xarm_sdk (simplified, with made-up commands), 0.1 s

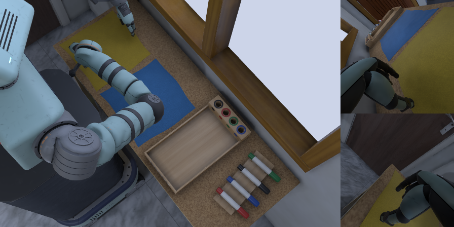R 256 187 41, 0 0 -100, 2 100 0, 34, tips 13 7 105, 13 71 105, 5 37 63. L 471 183 40, -1 0 -100, 2 100 0, 34, tips 13 -8 105, 13 -71 106, 5 -37 62. Base. Camera 99 -544 1352, 21 26 -94, 78 -62 0
right.set_servo_cartesian([256.3, 186.8, 40.6, 179.8, -0.1, 178.8])
right.set_gripper_position(363)
right.move_thumb(12.9, 7.0, 104.7)
right.move_index(12.8, 71.3, 105.2)
right.move_middle(5.3, 36.7, 62.6)
left.set_servo_cartesian([470.9, 182.8, 40.4, -179.7, -0.3, 179.0])
left.set_gripper_position(356)
left.move_thumb(12.7, -7.6, 104.8)
left.move_index(12.6, -71.1, 105.7)
left.move_middle(5.2, -36.7, 62.4)
base.move(0.0, 0.0, 0.0)

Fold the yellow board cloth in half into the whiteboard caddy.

right.set_servo_cartesian([256.0, 186.1, 22.1, 179.8, 0.1, 178.8])
right.set_gripper_position(359)
right.move_thumb(13.0, 7.0, 104.6)
right.move_index(12.8, 71.1, 105.2)
right.move_middle(5.3, 36.7, 62.7)
left.set_servo_cartesian([470.7, 182.1, 21.7, -180.0, -0.1, 179.0])
left.set_gripper_position(358)
left.move_thumb(12.7, -7.7, 104.8)
left.move_index(12.6, -71.0, 105.7)
left.move_middle(5.2, -36.7, 62.5)
base.move(0.1, -0.1, 0.0)
